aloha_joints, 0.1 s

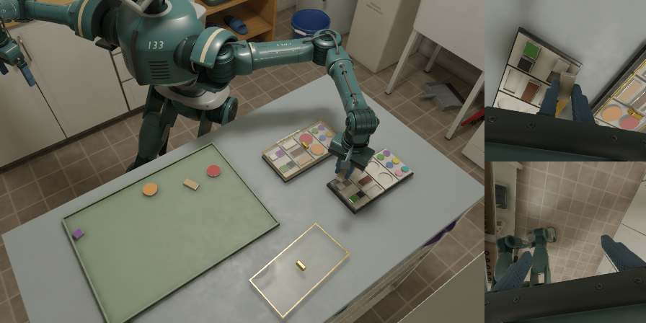R joints 52 82 -24 125 -77 116 -137, 310 -367 170, 0 0 -100, 0 -100 0, 110. L joints 86 130 -87 97 93 -89 -44, 103 659 64, 0 0 -100, -18 -98 0, 21. Torso joints 335. Base. Camera 812 702 958, -54 -28 -79, -47 88 0
[1.494, 2.277, -1.522, 1.690, 1.622, -1.560, -0.772, 0.19, 0.907, 1.438, -0.421, 2.182, -1.344, 2.016, -2.394, 1.00, 0.335, 0.000, 0.000, 0.000]

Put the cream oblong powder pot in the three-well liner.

[1.517, 2.304, -1.551, 1.589, 1.605, -1.554, -1.132, 0.11, 0.889, 1.440, -0.411, 2.185, -1.349, 2.010, -2.396, 1.00, 0.338, 0.000, 0.000, 0.000]
